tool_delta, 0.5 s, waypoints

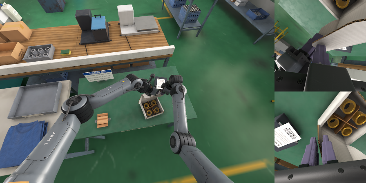R 207 762 380, -19 98 8, -39 0 -92, 14. L 149 699 353, 58 79 21, -68 31 66, 0. Base. Head 0 63. Camera 1745, 0 89 45, 100 0 0

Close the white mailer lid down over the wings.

R500499475500500498500 L507545453497508511500 B500500500 E500500
